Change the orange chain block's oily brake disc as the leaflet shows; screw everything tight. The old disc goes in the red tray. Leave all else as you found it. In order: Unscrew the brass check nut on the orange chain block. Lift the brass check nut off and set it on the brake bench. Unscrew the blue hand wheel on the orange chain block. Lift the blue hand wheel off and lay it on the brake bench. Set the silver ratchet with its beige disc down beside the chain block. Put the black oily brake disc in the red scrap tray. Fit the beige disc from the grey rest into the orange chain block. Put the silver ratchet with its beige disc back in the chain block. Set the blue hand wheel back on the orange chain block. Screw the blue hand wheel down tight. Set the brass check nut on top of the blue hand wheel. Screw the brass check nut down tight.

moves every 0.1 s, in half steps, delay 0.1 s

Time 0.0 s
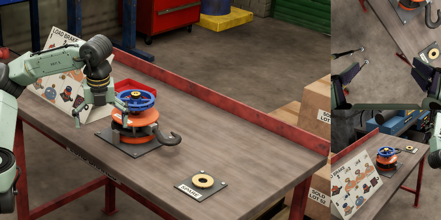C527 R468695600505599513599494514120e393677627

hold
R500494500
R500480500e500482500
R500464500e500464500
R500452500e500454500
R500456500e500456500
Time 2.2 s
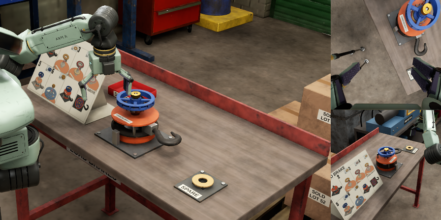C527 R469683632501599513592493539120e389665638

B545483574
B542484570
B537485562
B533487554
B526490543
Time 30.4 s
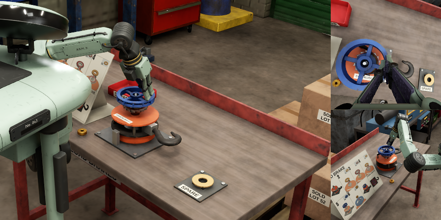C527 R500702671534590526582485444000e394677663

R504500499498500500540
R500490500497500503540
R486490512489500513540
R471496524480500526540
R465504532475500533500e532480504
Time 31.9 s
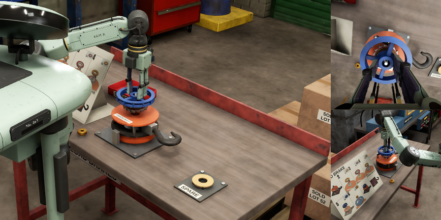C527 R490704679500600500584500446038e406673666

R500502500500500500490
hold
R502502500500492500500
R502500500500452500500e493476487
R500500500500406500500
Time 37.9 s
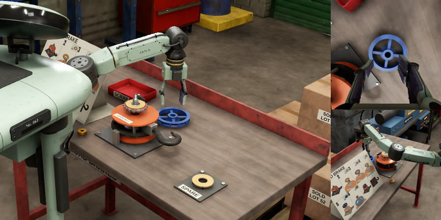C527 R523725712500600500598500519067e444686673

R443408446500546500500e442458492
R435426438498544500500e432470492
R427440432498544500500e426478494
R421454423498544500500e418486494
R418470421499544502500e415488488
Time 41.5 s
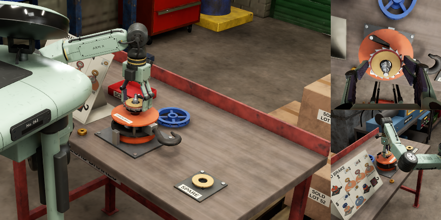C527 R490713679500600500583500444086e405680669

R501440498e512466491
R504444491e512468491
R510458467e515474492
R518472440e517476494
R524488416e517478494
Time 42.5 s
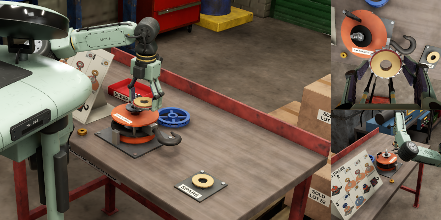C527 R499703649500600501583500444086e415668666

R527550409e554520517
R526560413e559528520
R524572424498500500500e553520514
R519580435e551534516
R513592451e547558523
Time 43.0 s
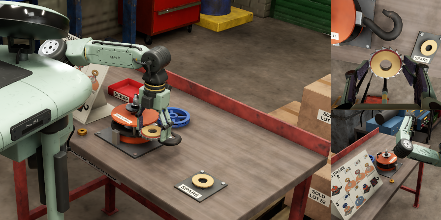C527 R506717629499600500583501444086e426671669

R509600471e534562522
R505592486e518544514
R501576496e506530509
R500554500
R498534500
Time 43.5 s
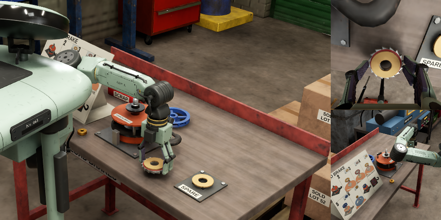C527 R508743621499600500583500444086e435685674

R498520500
R500516500
hold
R500502500
hold
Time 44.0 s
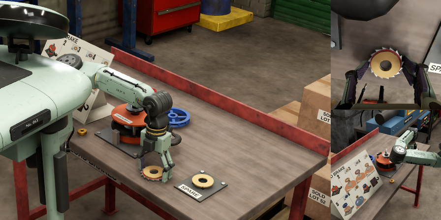C527 R508748621500600500583500444086e435687675

hold
R500498500
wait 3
R500500500500500500510
R500500500500500500509
hold
hold
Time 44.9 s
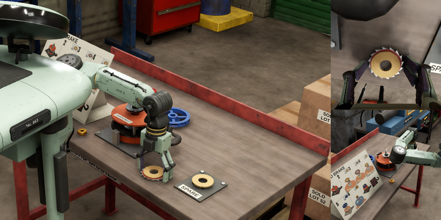C527 R508748621500600500583500444095e435687675

R500496500
R500486500
R500468502502500500485
R498440507505498497500
R496416516509496496500e482452486
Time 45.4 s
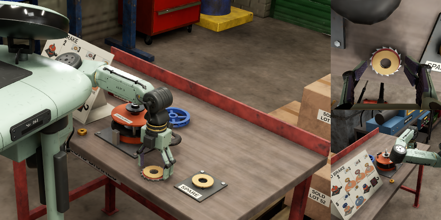C527 R508743621500600501583500444089e434685674

R491402531513496493500e467448484
R487400547513496493500e457456484
R481404563513496493500e445470487
R475410574513496495500e441478488
R474422585513496493500e439488488
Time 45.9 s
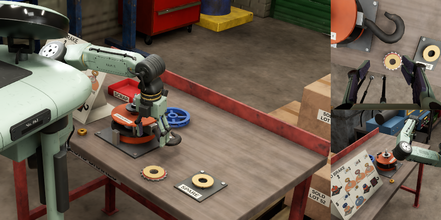C527 R503716635507599513585500448080e422674670

R472432594513496493500e437496489
R469442600515496492500e438504491
R468450603515496492500e442510492
R467458607515496492500e444514491
R467468605513496493500e443508485
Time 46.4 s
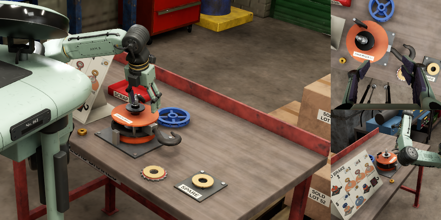C527 R496701658513596523587500450080e409675668

R469480597513496495500e440492476
R473492583511498495500e449494478
R484504551507498496500
R493510529505498497500
hold
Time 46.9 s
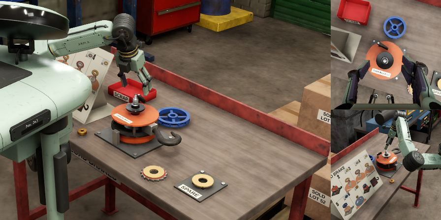C527 R489698678517594531588500453080e396676664

hold
R500500500
hold
R500506500
R500516500
R500532500
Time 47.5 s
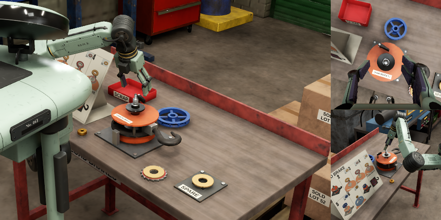C527 R489700678517593532588500453080e395678664

R500556502
R500568500e487530505
R500562500e486524503
R500546500
R500534500
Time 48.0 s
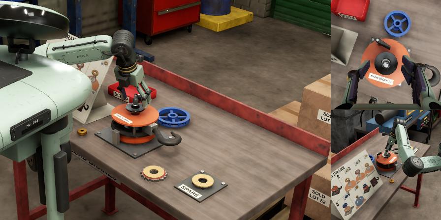C527 R489714679517593532588500453080e392684665

R500524500
hold
hold
R500500500500500500460
R500500500500500500460
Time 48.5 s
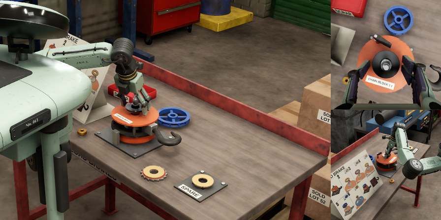C527 R489718679517593532588500453080e392686666

R500500500500500500460
R500500500500500500460
R500500500500500500460
R500500500500500500490
R500500500500500500490
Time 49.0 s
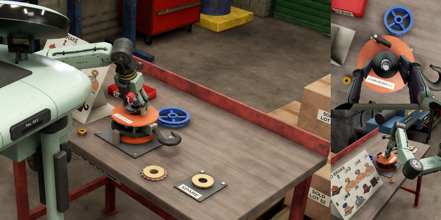C527 R489718679517593532588500453067e392686666

R500500500500500500490
hold
hold
R500486500
R500470500
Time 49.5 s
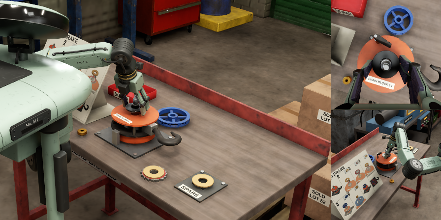C527 R489718679517593532588500453066e392686666

R500450500
R500440500e509470494
R500436500e510464491
R503438503500498500500e515464492
R514446523499488502500e530460497
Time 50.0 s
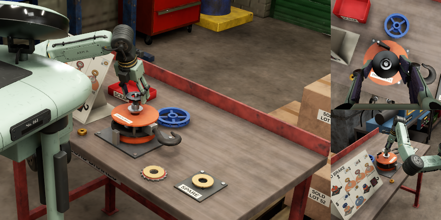C527 R489703679517593532588500453066e395678664

R526460547497476505500e548458500
R539478575499464504500e567460506
R545492598499454504500e581466509
R546504608501452506500e587474511
R540512612503452505500e587486511
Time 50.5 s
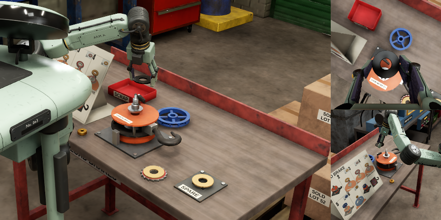C527 R498696696504595532598503480066e413669666

R533522613507450504500e587498511
R524532612509452504500e583510510
R516540614512452505500e583518510
R508546614512452505500e581524509
R497554610514454505500
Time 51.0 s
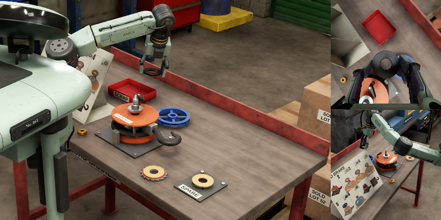C527 R504703725484593534597508523066e436671669

R485560605516454504500
R473566598517454504500
R463570592520454505500
R458572579520458505500
R454566565520464505500
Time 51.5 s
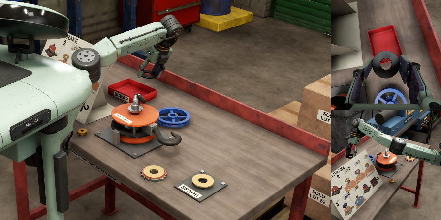C527 R498719750466587535578506562066e452683671

R460552547515472502500
R474534529511484501500
R487518514506492500500
hold
hold
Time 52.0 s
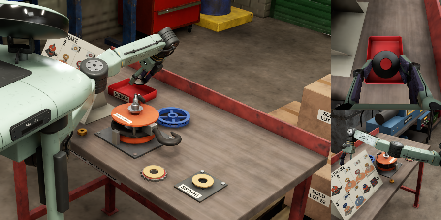C527 R491729759458583537566500575066e454689672

hold
R498512499
R495526497e484502504
R495542497
R498548499
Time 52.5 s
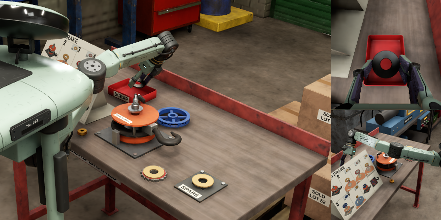C527 R490733759458583537566500575066e451690673

R498548500
R498536500
R500526498
R501518498500500500510
R500510500500500500509
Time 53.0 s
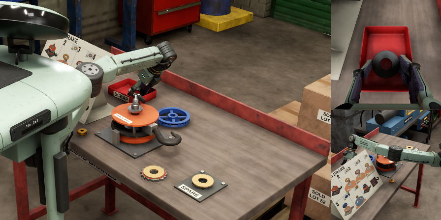C527 R490742758458583537566500575068e450694674

hold
hold
hold
hold
R500486500
R502470500
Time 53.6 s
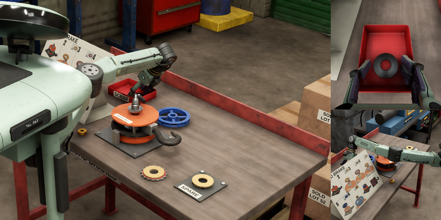C527 R490742759458583537566500575075e450694674

R501448498500502500500
R504434493500506500504
R516426475498518499500e473450492
R529424451495532497500
R539430424495540495500
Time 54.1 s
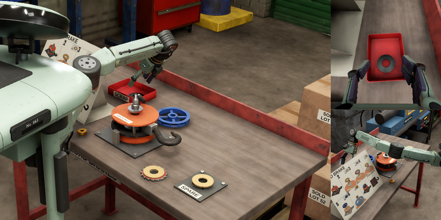C527 R493725753464584541575500566079e445683673

R543440407493544496500
R549448393491548496500e439454488
R549456391491546496500e451462487
R550462386491546496500e462470489
R549470383491546498500e471478491
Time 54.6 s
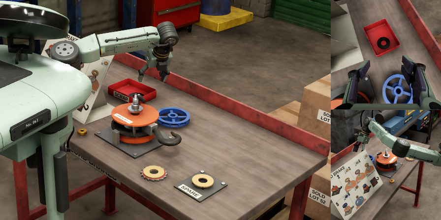C527 R504713729483587546594500534079e432674670

R549476383492546500500e480484493
R550480380492548500500e486488493
R548484379490548500500e495492495
R547488377490548500500e501496498
R547492377492548500500e511500501
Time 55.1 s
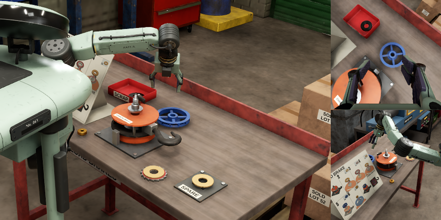C527 R518707695505590543599501487079e427669668

R546496379492546500500e517504502
R546502377492546502500e525506502
R546506377492546502500e532506502
R543510376494548501500e538508503
R541514374494548501500e542512504
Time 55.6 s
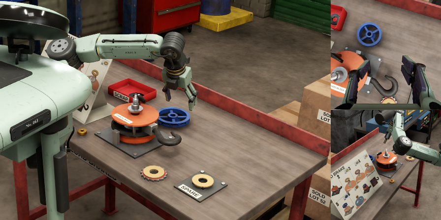C527 R530707663520592533585501448079e434670668

R539522377494548501500e548514502
R537530375495548503500e562534507
R533538378497548503500e571552511
R531546383496546501500e569548505
R525558386498546500500e560538499
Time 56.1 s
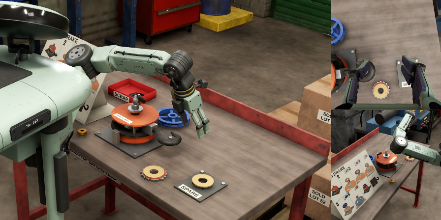C527 R540716631529594520555500417079e450678670

R519566396499546502500e553536497
R511574411499544502500e543540499
R505574429498538500500e530540503
R498560451498528500500
R497540472498518500500
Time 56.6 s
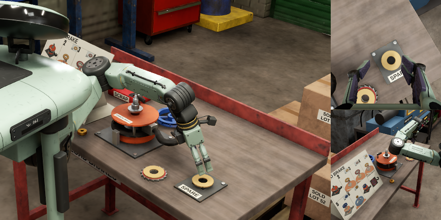C527 R543733610533594508522501403079e460687670

R498518490498508499500
R499508496
hold
hold
R504508501
R508516500
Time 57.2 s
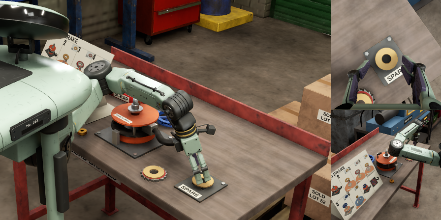C527 R543736608534594506519500402079e460690670

R510524500
R510528500
R508526500
R508518500
R504510501
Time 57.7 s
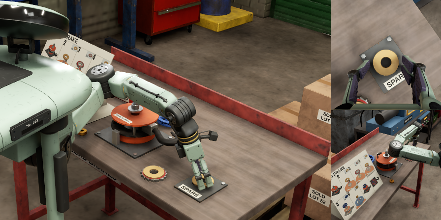C527 R545742608534594506519500402079e462693670

hold
hold
R500500500500500500460
R500500500500500500460
R500500500500500500460
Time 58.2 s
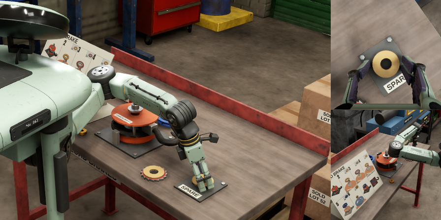C527 R545743609534594506519500402076e463693670

R500500500500500500460
R500500500500500500490
R500500500500500500490
R500500500500500500490
hold
